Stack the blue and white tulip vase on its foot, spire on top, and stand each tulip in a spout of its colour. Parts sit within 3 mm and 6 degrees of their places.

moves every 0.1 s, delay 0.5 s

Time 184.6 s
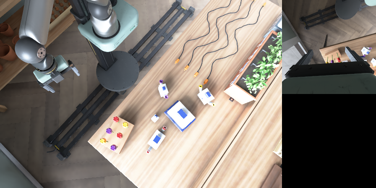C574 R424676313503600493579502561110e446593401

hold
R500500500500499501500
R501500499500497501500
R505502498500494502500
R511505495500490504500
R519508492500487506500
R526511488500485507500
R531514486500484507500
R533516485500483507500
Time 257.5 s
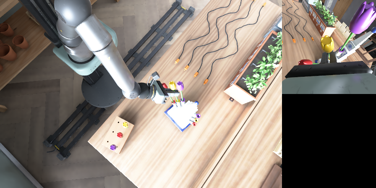C574 R546704307591542506529449419005e457607343

hold
hold
R499500500
R495498500
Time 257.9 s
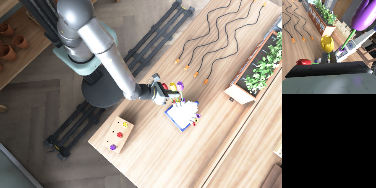C574 R547705307591542505529449419021e457607342

R490495499
R484492499
R479492497
R474495493502501499500
R471498489503503498500
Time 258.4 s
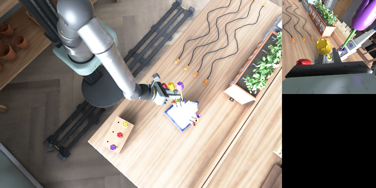C574 R546705307591542505529449419024e456607343

R464500484505505497500
R457501482506506497500
R454502480507507497500
R454503480507508496500
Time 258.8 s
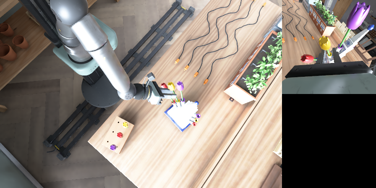C574 R537702305591541505528449418024e451604344

R454504479508508496500
R454505479508509496506
R455506479509509496500
R456508479509509496500
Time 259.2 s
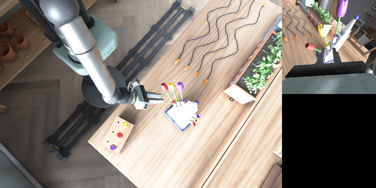C574 R521702299593537501519455413024e445603341

R457511478509510495500
R458514478509510495500
R461518477510510496500
R464522476510510496500
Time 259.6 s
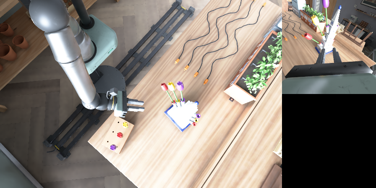C574 R498704289595531491502467406030e439605334

R468526476509510496500
R472530475509510496500e494529467
R479530477508509497500
R486527481506507498500
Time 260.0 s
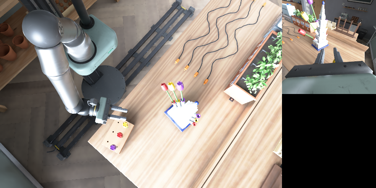C574 R479710279594527481485481403030e433611323

R493519487504505498500
R498512492502503499500
R501506497
hold
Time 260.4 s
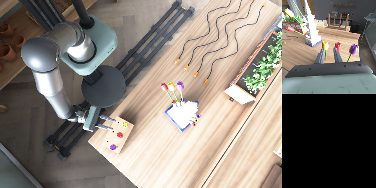C574 R466723268592524470470496405030e430623308

R500500500
hold
R501500500
R504500499
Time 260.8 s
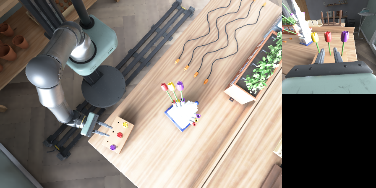C574 R464729264591524467466500406030e429628303

R509501497
R517503494499500500500
R523505492
R523506492499500500500
R519505494
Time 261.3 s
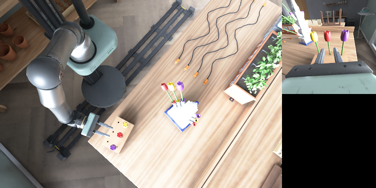C574 R465729264591524467466500406030e430628303

R514504495
R511502496
R508502498
R505501498
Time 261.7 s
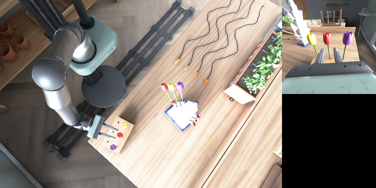C574 R475731261591523467466499406030e434630303

hold
hold
R500500500500500500470
hold
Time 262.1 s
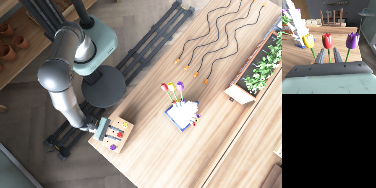C574 R479732259591523467466499406030e436632302

hold
hold
hold
R500495500
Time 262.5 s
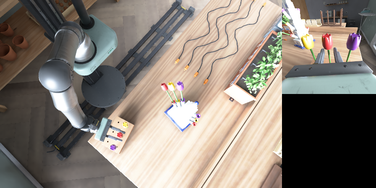C574 R480732259591523467466499406012e437632302

R500489500
R500481500
R500475500
R501475500
R504478500501499501500
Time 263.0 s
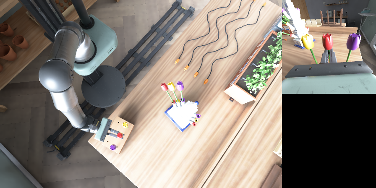C574 R480732259591523467466499406005e437631303

R513481498503498502500
R522482496506497503500
R531483494508496505500
R537483493510495507500
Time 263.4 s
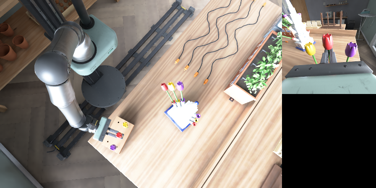C574 R480723259591523467466499406005e435623309

R541485492512494508500e517493515
R542487492512494508500
R543490493512495508500
R544492494512495507500
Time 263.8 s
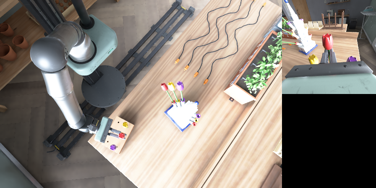C574 R487715257591529472469504405005e438616317

R546495495511495507500
R547497496511495507500
R548499498511495506500
R548501499510496506500
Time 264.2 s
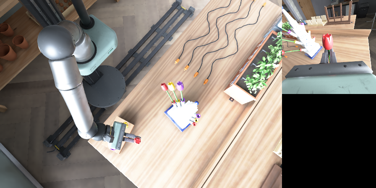C574 R505708254589544487477518404005e445615321

R549502501509497505500
R549502503508497505500
R550503503507497504500
R550504505506498503500
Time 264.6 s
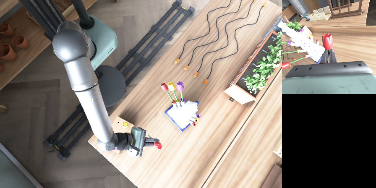C574 R526706252584554502482532407005e456622319

R549505506505499503500
R549504507505499503500
R549505508504499502500
R546505508503499501500
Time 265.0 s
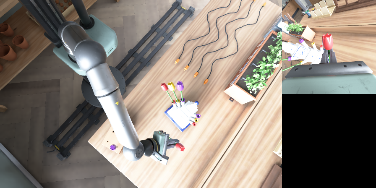C574 R548707252579560515484543411005e468634316

R538503507502500501500
R528503506501500500500
R518501505501500499500
R510501503
